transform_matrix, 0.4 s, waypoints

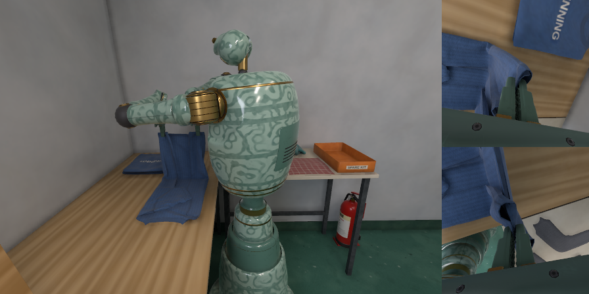R 378 -44 1079, 17 -22 -96, 58 -76 28, 5. L 541 71 1077, 25 -15 -96, 59 -76 27, 3. Base. Camera -443 738 1357, 61 -73 -31, -77 -63 -4
right matrix: 0.794 0.583 0.171 0.378 0.608 -0.763 -0.218 -0.044 0.004 0.277 -0.961 1.079; gripper: 0.005
left matrix: 0.769 0.588 0.251 0.541 0.631 -0.761 -0.150 0.071 0.102 0.274 -0.956 1.077; gripper: 0.003
base: 0.000 0.000 0.000

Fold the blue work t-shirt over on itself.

right matrix: 0.794 0.584 0.171 0.378 0.608 -0.763 -0.218 -0.044 0.003 0.277 -0.961 1.079; gripper: 0.006
left matrix: 0.769 0.588 0.252 0.541 0.631 -0.761 -0.151 0.071 0.103 0.276 -0.956 1.077; gripper: 0.000
base: -0.005 0.006 0.000
